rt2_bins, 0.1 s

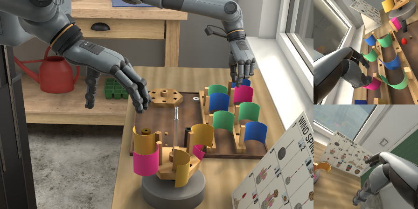R 465 -295 379, 22 1 -98, 97 6 22, 96, tips 17 -13 122, 29 106 123, 6 107 125, -18 107 121. L 565 447 124, 2 -6 -100, -67 74 -6, 11, tips 17 -27 123, 25 -65 125, 6 -43 75, -13 -40 66. Base. Camera 828 -1047 812, -31 83 -47, 93 36 2

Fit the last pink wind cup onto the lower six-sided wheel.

0 128 128 128 128 128 128 0 128 128 128 128 128 128 128 128 128 128 128 128 126 127 122 128 128 128 225 128 128 128 128 128 128 128 128 128 128 128 128 128 128 128
